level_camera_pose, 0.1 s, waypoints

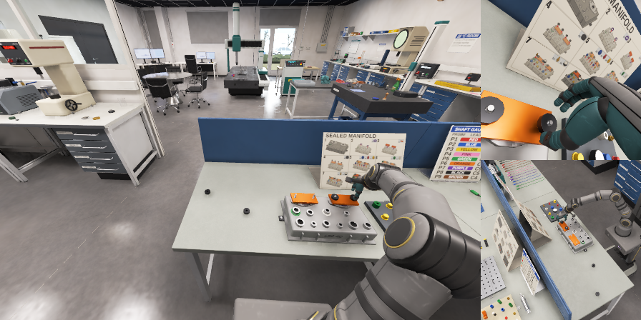R 487 515 467, 0 100 -1, 51 1 86, 41, tips 12 13 105, 20 66 105, 6 66 105. Base. Camera 638, 0 59 81, 100 0 0
R622629367500600499551501586041t500500500i500500500m500500500 B500500500

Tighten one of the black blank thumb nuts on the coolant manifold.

R623634367500600500546500589041
